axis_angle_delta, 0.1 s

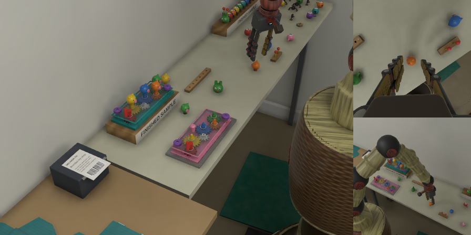R 379 -406 82, 12 -15 -98, -75 -66 1, 46. Base. Camera 247 1080 931, 23 -75 -62, -96 -28 -2

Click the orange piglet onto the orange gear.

position: -0.1 -0.2 -0.3; rotation: 0.61 0.51 0.61 9.0
base: 0.0 0.0 0.0
